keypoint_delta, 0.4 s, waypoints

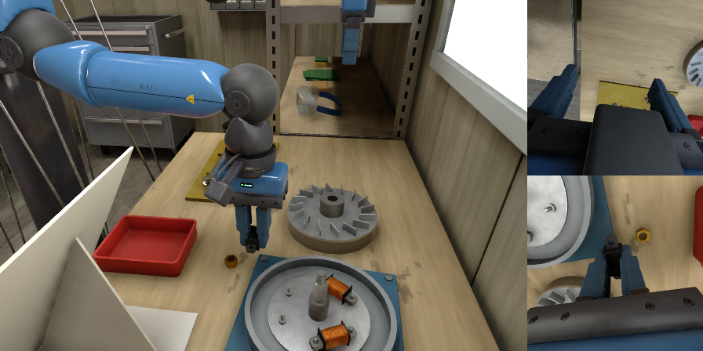R -22 356 424, 0 100 -1, -97 0 24, 18. L 191 170 840, 0 100 0, -16 0 -99, 94. Base. Camera 424, -1 50 86, 100 2 0

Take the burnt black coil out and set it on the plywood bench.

R463511589482501505517501497 L500500500 B500500500
